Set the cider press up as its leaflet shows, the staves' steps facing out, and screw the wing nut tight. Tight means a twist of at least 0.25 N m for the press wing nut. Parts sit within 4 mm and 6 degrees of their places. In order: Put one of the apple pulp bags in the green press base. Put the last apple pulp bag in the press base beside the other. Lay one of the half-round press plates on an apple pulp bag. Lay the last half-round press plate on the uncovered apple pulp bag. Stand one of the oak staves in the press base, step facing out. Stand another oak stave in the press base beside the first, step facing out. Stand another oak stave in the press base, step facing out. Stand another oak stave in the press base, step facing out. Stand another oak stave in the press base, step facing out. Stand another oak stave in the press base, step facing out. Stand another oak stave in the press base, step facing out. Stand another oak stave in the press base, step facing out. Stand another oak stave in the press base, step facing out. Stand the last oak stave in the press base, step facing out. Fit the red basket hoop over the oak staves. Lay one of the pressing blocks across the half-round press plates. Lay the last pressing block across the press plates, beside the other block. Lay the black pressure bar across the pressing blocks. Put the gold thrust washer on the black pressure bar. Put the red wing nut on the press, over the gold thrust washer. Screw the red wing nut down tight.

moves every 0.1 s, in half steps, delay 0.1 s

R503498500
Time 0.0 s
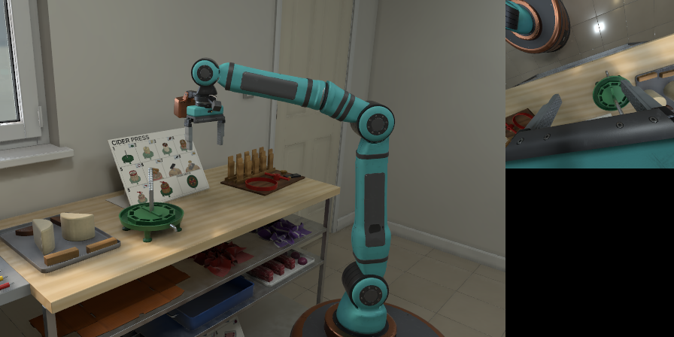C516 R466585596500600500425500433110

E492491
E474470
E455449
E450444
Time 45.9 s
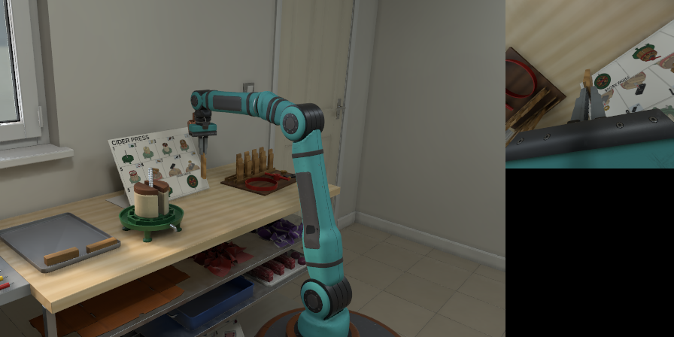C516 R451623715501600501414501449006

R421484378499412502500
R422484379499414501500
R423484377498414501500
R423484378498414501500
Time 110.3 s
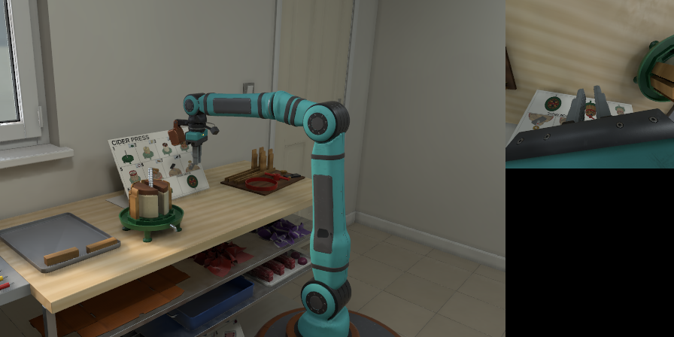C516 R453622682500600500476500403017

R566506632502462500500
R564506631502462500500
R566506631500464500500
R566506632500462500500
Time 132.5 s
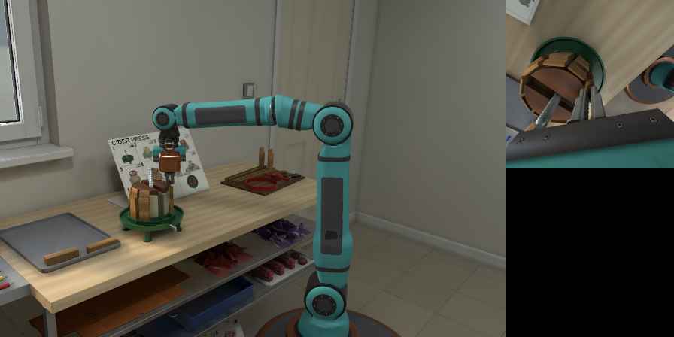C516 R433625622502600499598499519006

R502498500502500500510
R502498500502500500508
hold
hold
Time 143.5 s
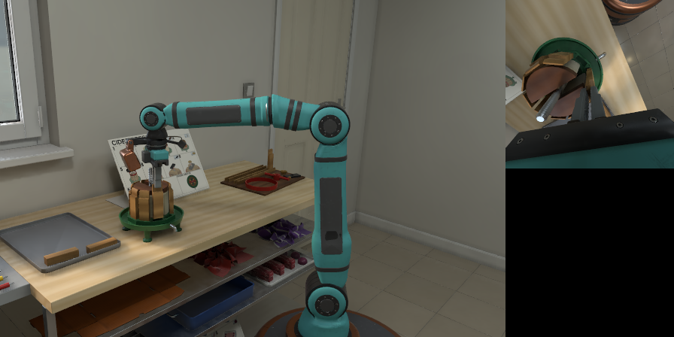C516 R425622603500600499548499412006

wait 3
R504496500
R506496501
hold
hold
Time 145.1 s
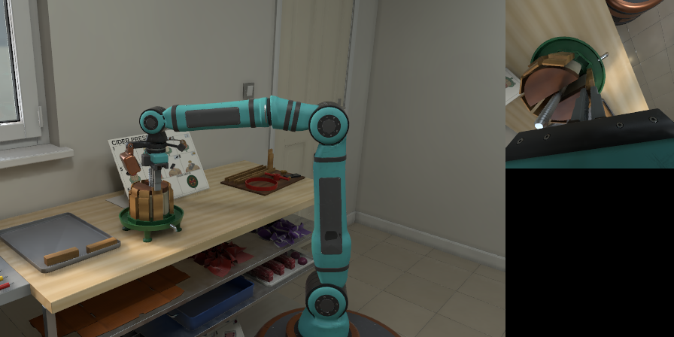C516 R425626604500600499548499412006

hold
R503498499500500500510
R502498501500500500508
hold
hold
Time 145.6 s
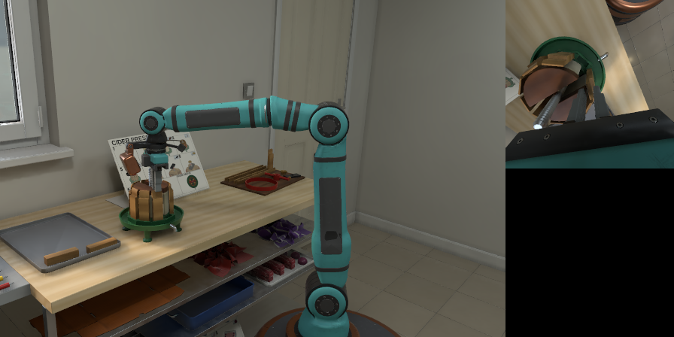C516 R425626604500600499548499412014

R503494499
R503484499
R505472503
R514470519
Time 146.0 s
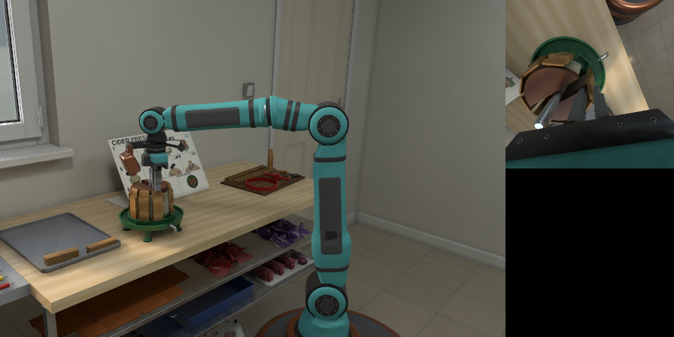C516 R425625604500600499548499412014

R525474541500498500500
R543482576500496500500
R556488602500492500500
R566494622500492500500
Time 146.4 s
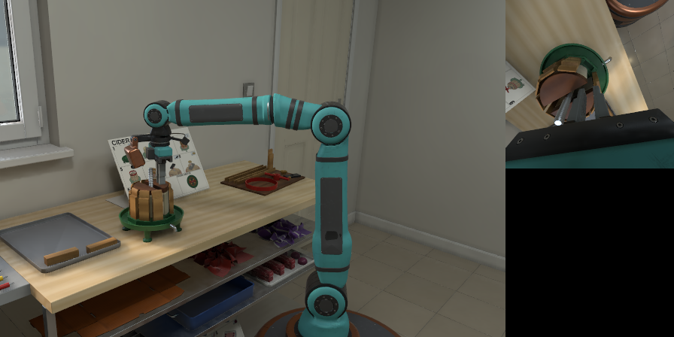C516 R428621611500600499549499413014

R573498630502492501500
R574502633502492501500
R574502635503492499500
R575504635503492499500
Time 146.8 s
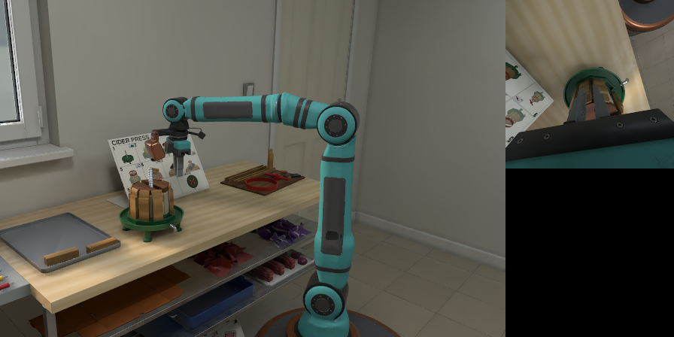C516 R441620634500600498554499416014

R575504635503492499500
R576504635503492499500
R575504634501492498500
R573506635501492498500
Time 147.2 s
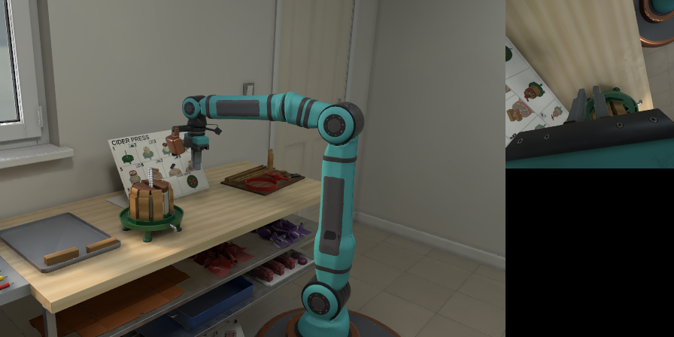C516 R455622662500600499558499419014

R573506635501490498500
R574506635503490500500
R575506636503492500500
R575504634503492500500
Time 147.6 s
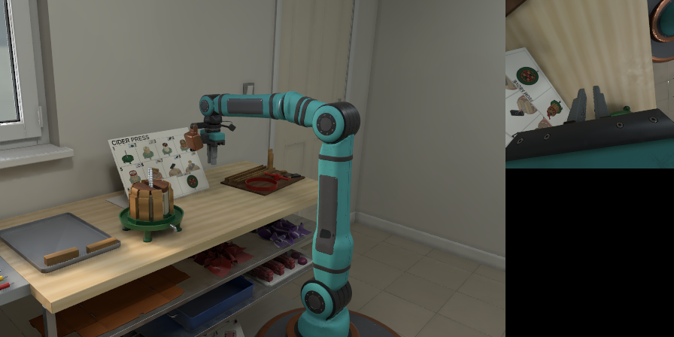C516 R467623683500600498563499422014

R573504635503492500500
R573506634501492498500
R574506635501492498500
R573506634501492499500
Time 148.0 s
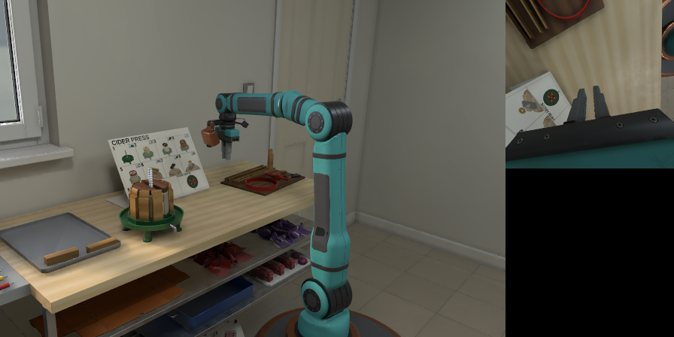C516 R480624708499600499566499425014

R573506634503492500500
R571504635503492500500
R572506636501492499500
R572506635501492499500
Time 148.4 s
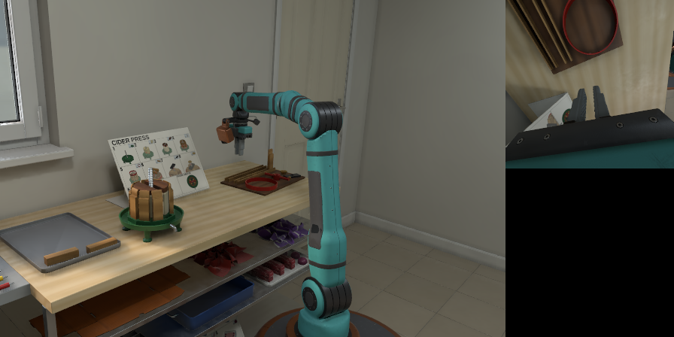C516 R493625732499600499570500429014

R573506633501492499500
R573506633503492500500
R571506634504492499500
R571506633501490499500
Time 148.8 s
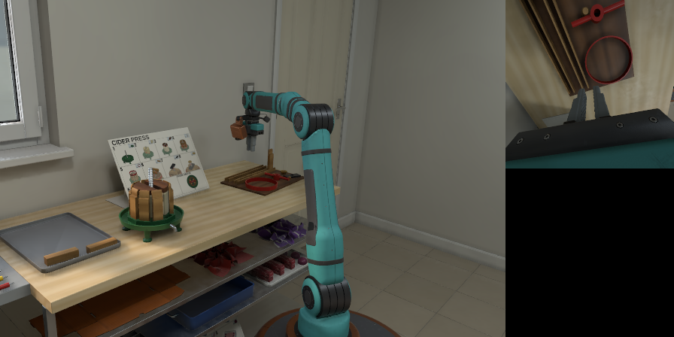C516 R506626757499600499574500432014

R571506633501490499500
R571508634502492499500
R569510632502492499500
R564512623502492499500
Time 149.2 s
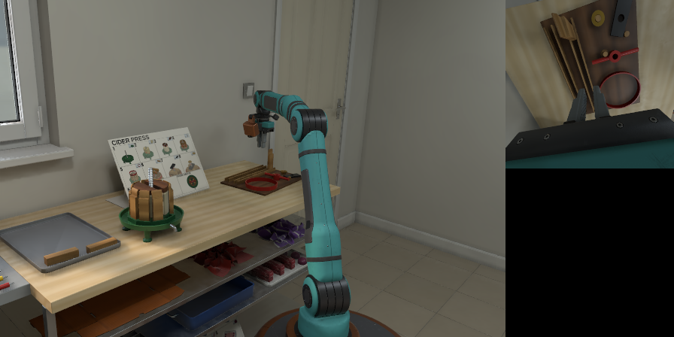C516 R519628782499600499577500437014

R558516607
R542518577502496499500
R526518548
R511510522502498499500
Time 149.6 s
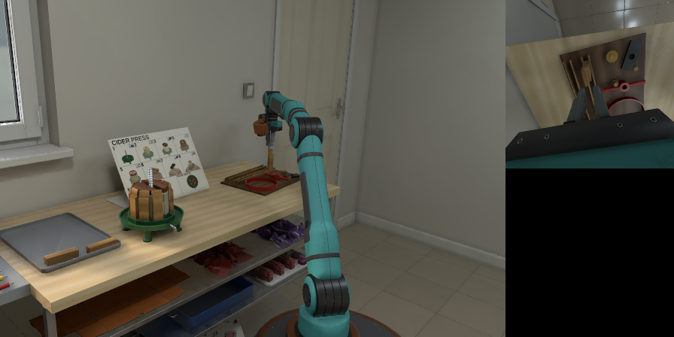C516 R530631802499600499580500440014

hold
hold
hold
hold
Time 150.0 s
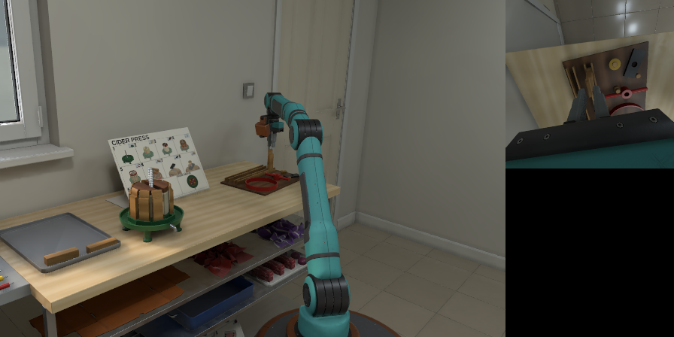C516 R532633805500600499580500440014

hold
R498498497
R496496495
hold
R499496496
hold
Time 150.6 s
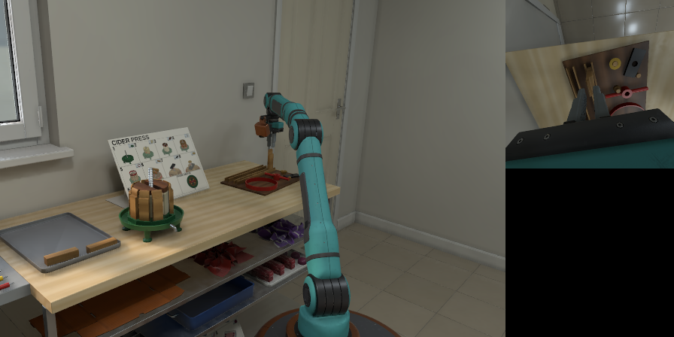C516 R531633805500600499580500440014

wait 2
R498506497
R498518497503500500500
R498526497
R498522497503500500497
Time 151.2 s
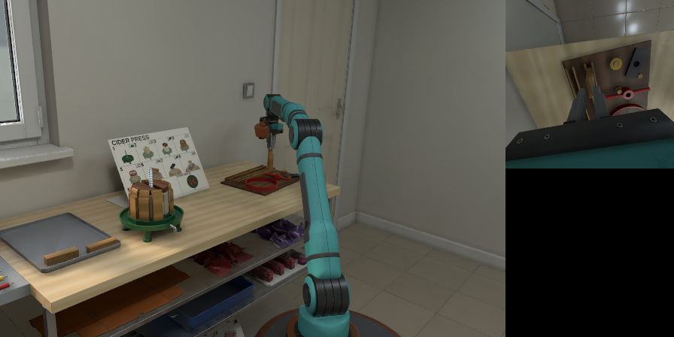C516 R531635805500600500580500440014

R498514497500500500500
R499504498500500500497
R500500497
R500498497500500500497
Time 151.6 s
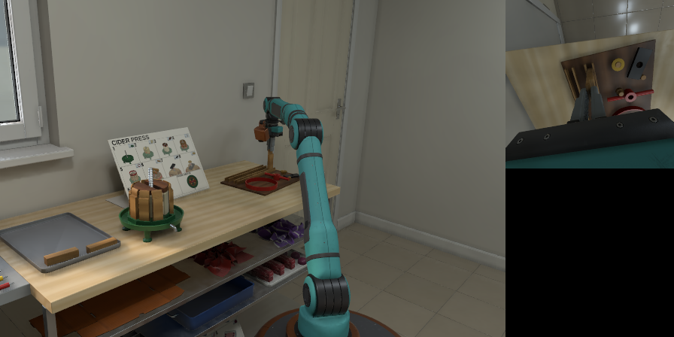C516 R531638805500600500580500440007

hold
R500494497
R500482497
R500466497500500500507
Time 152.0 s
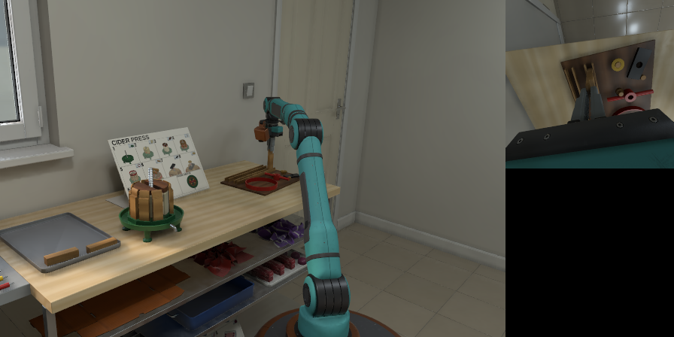C516 R531638805500600500580500440006

R498456494
R495454486
R484460465
R472466439500498500500
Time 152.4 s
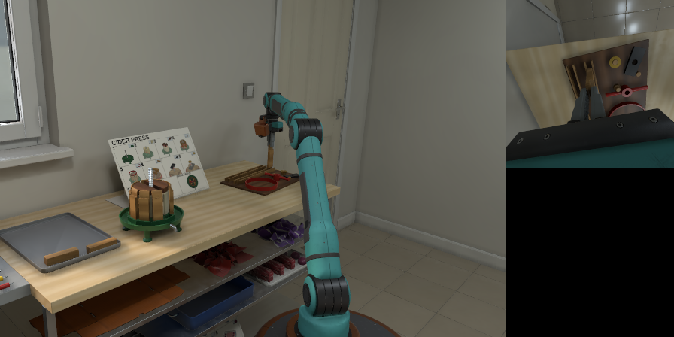C516 R530631804500600500580500440006

R458472407
R449476384500496500500
R443480371500496500500
R440482366500496500500
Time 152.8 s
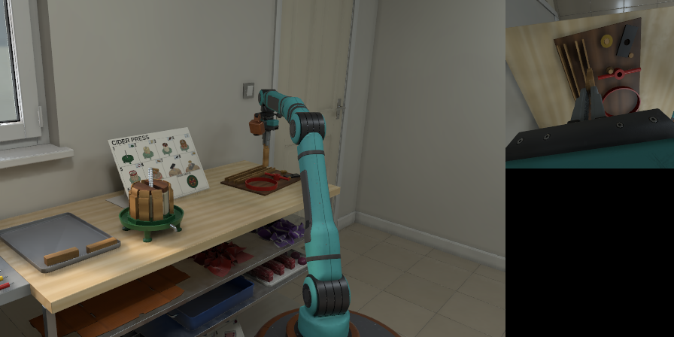C516 R523627787500600500581500442006

R438486365498496501500
R439486365498496501500
R440486364498496501500
R441486364500496500500
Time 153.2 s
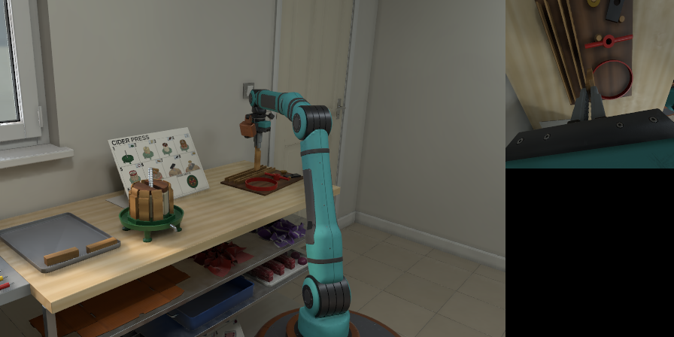C516 R511625763500600500583500444006

R440486364500496500500
R438486364498496501500
R439486363498496501500
R438488364498496501500
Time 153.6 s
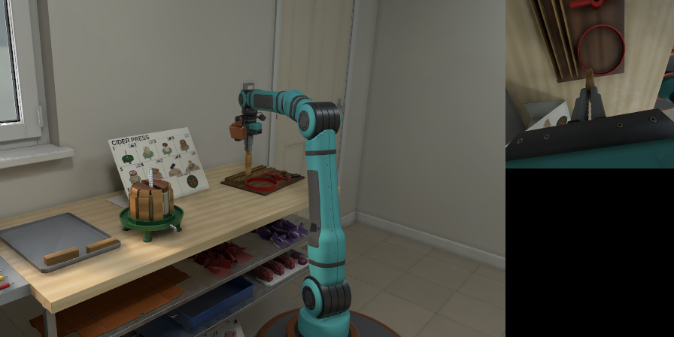C516 R500623738500600500584500446006

R439488363498496501500
R439488366498496501500
R440486365498496501500
R439486366498496501500
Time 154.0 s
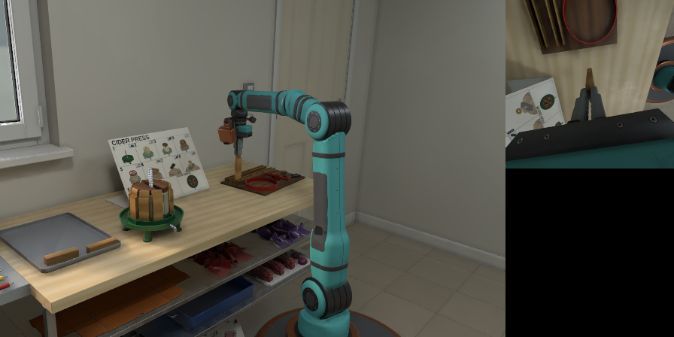C516 R489621714501600500585500448006

R439486364498496501500
R440488364498496501500
R439486364498496501500
R439488367498496501500
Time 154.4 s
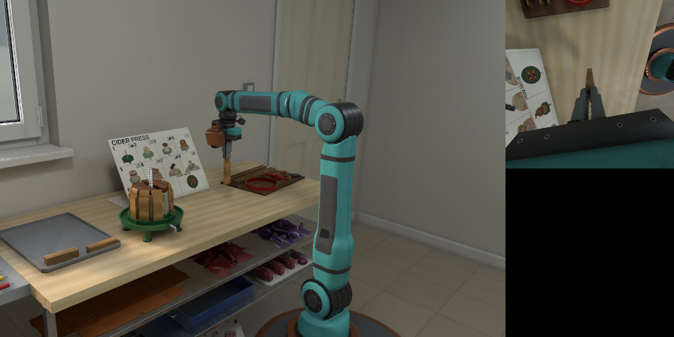C516 R478620689501600500587500450006

R440486366498496501500
R439488364498496501500
R438486365498496501500
R438488365498496501500
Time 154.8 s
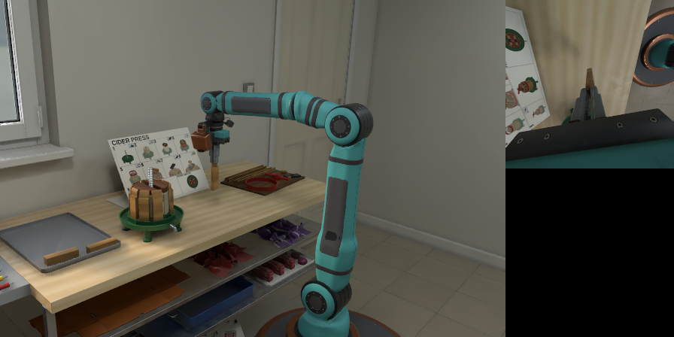C516 R467618664501600500588500452006

R439488367497496499500
R439488365498496501500
R437490366498496501500
R434492368498496501500
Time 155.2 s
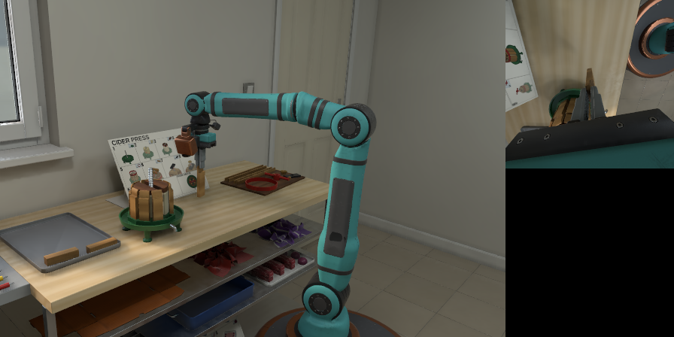C516 R456616640501600500589499454006

R428498373
R425506381496496502500
R425516403
R431524427
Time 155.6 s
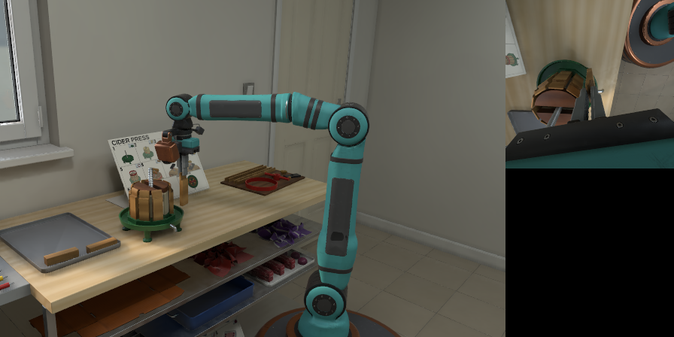C516 R443617618501600500590499456006

R445528460498498501500
R461524483
R478514500
R492504502
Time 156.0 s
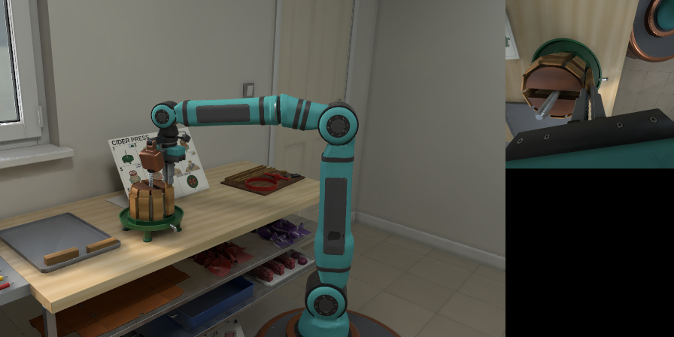C516 R433622610501600499590499457006

hold
R502498499
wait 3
R505498502
hold
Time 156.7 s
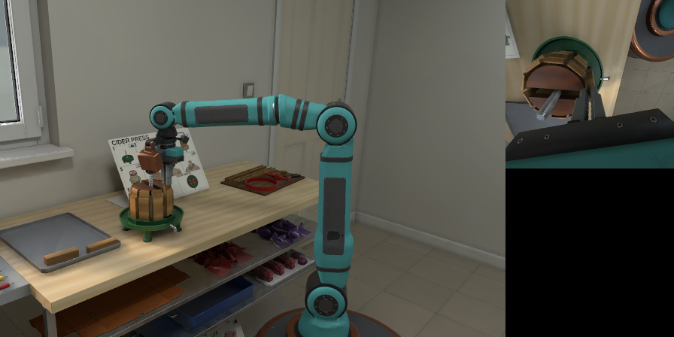C516 R432622610501600499591499457006

hold
R503496501
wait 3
R501502502
R499506503
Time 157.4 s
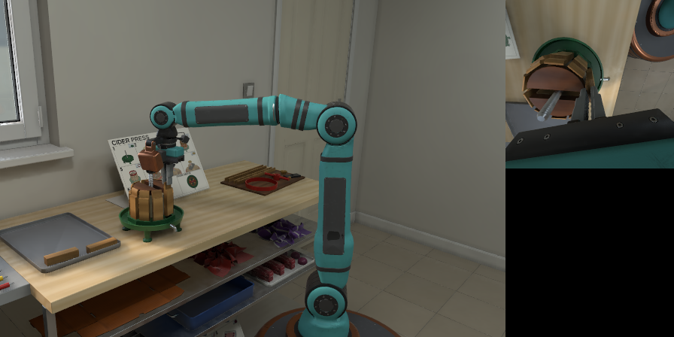C516 R432622611501600499590499457006

R499510503
R501510502
R502510499
R502508499
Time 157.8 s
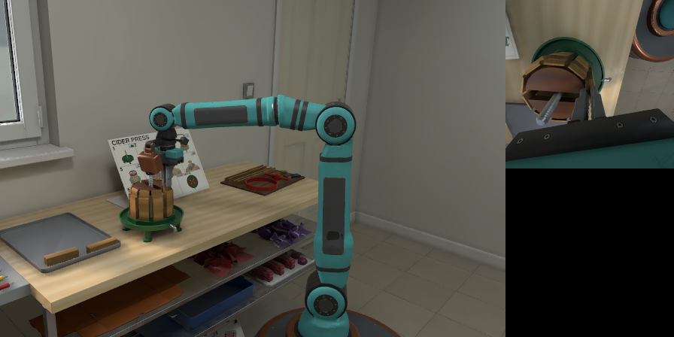C516 R432625611501600499590499457006

hold
hold
hold
R503496501500500500510
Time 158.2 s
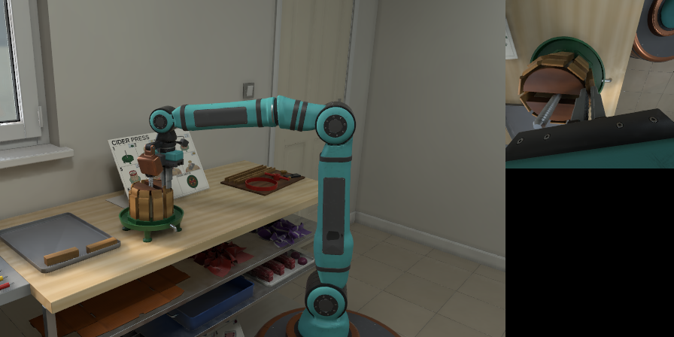C516 R432626611501600499590499457006

R503498501500500500508
hold
hold
R502494499
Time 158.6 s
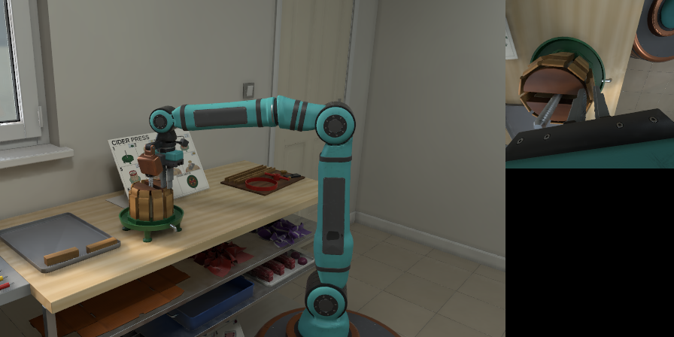C516 R432626611501600499590499457014

R502482499
R504468505500500500506
R515460522
R528462544500498500500
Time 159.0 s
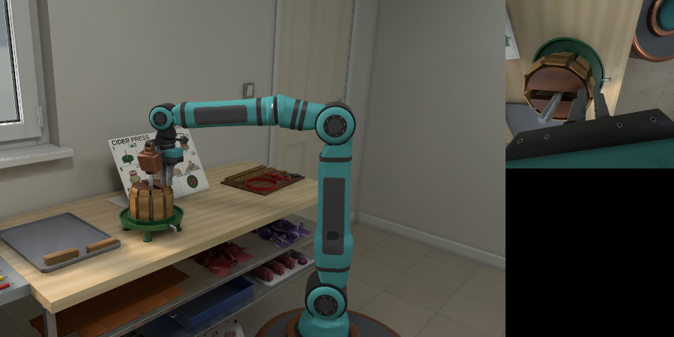C516 R432622612501600499591499458020

R544478579500494500500
R556496606500492500500
R565512624500492500500
R569522629501492502500
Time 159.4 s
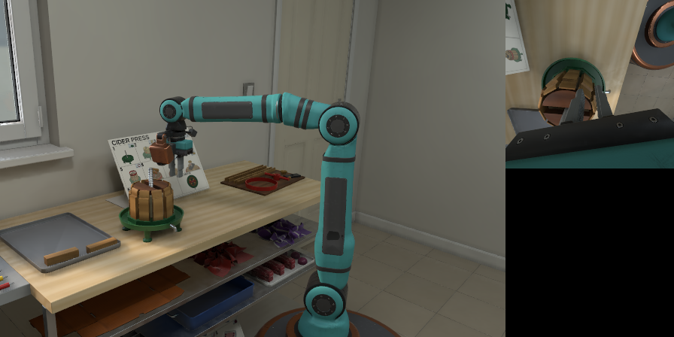C516 R440620627501600499592498461020

R570530631503492501500
R570534631502492499500
R570534631502492499500
R568536630502492499500
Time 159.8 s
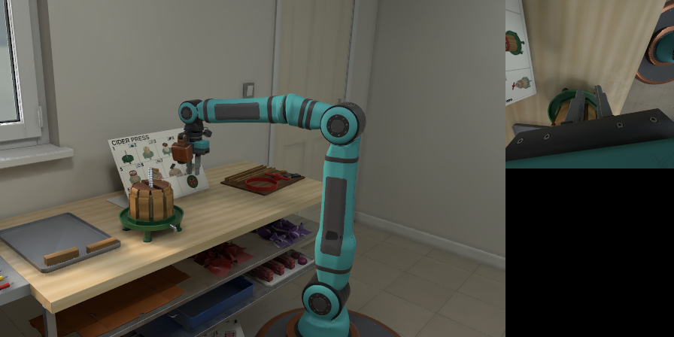C516 R452625651500600498594499466020

R568536631502492499500
R568536631502492499500
R569536631502492499500
R570536629504492499500
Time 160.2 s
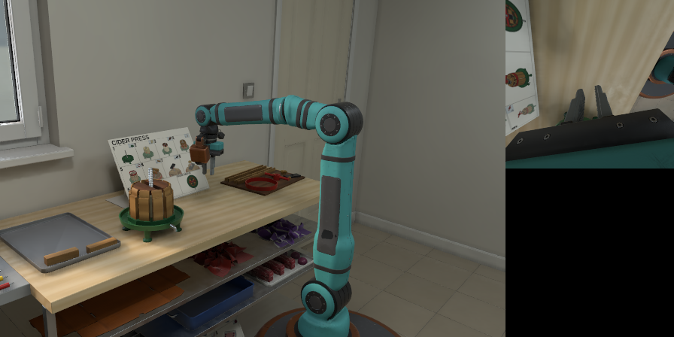C516 R465633677500600498596499471020

R570536629504492499500
R569536630502492499500
R569536630502492499500
R567538631502492499500
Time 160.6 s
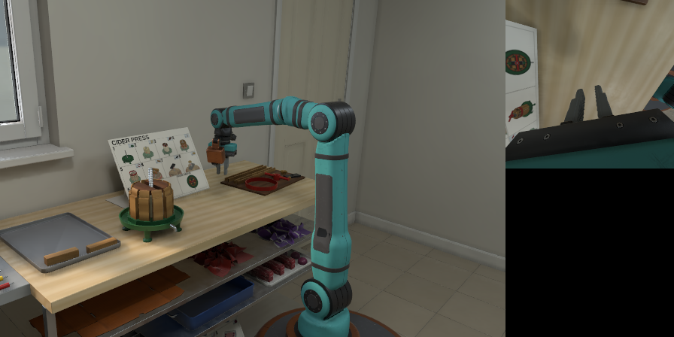C516 R476639698500600498597500476020

R569538629502492500500
R569536630502492500500
R567538631502492500500
R567540627502492500500
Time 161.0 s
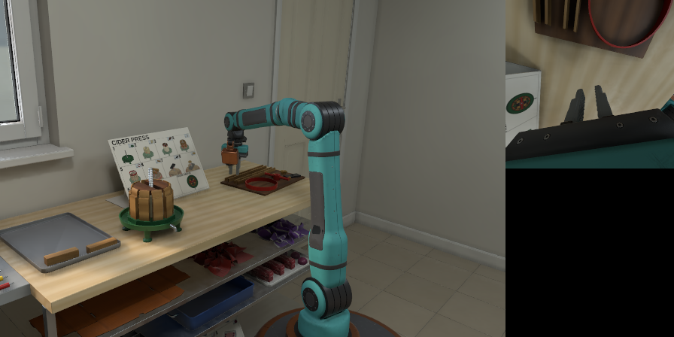C516 R488646722500600499598500481020

R561542617502492500500
R553542602
R538536573502496500500
R523528547
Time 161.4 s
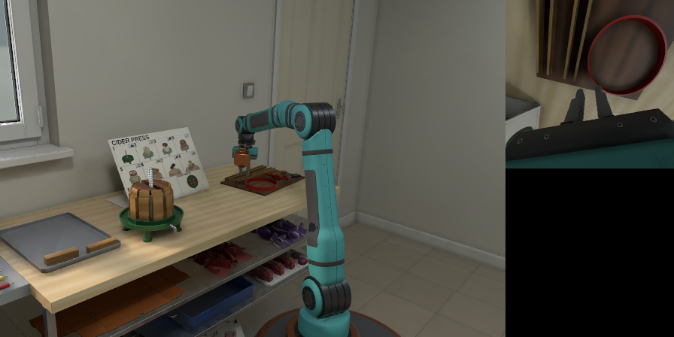C516 R499654743499600499599501485020

R511516521502498498500
hold
hold
R500496498502500500500
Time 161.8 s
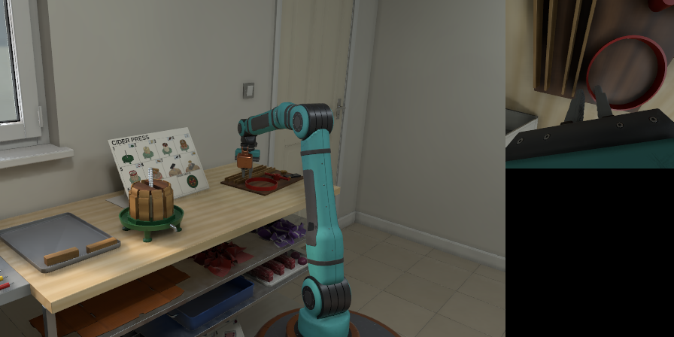C516 R501657747500600499599500486020

hold
R500498498
R497506496
R497516496
